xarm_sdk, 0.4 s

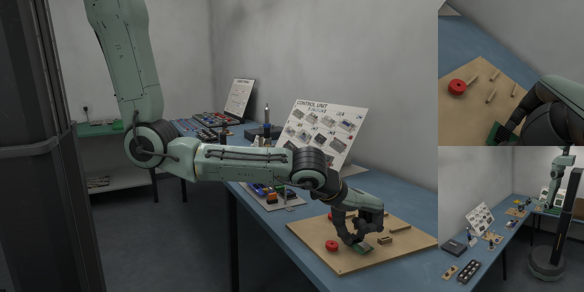R 574 -150 839, 16 1 -99, 98 7 16, 8, tips 20 36 149, 21 73 150, 7 52 90, -13 48 79. Base. Camera 121 -662 1255, 22 93 -27, 97 -25 -5
arm.set_servo_cartesian([574.2, -150.4, 838.9, 170.9, -0.1, 94.1])
arm.set_gripper_position(61)
arm.move_thumb(19.7, 35.5, 148.8)
arm.move_index(21.2, 73.4, 150.5)
arm.move_middle(7.4, 52.3, 89.6)
arm.move_ring(-13.4, 48.1, 79.3)
base.move(0.0, 0.0, 0.0)

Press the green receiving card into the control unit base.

arm.set_servo_cartesian([574.2, -150.4, 838.6, 170.9, -0.1, 94.1])
arm.set_gripper_position(0)
arm.move_thumb(21.7, 56.5, 141.8)
arm.move_index(24.2, 54.4, 143.5)
arm.move_middle(8.2, 52.5, 82.6)
arm.move_ring(-13.4, 48.2, 73.7)
